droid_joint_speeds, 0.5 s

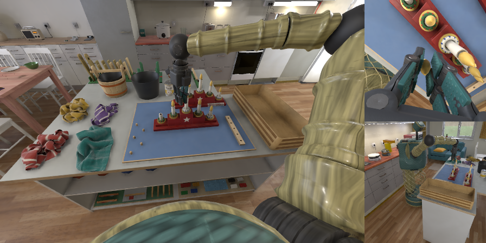R joints 135 48 55 115 -64 -80 -139, 645 -212 232, 0 0 -100, 26 -96 0, 15. Torso joints 559. Base. Head -20 43. Camera 128 -29 593, 69 -25 -68, -34 -94 0

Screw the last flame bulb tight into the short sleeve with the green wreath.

[-0.20, -0.35, 0.14, -0.31, 0.05, 0.04, -0.47, 0.92, 0.001, 0.000, 0.000, 0.000, 0.00, 0.00]
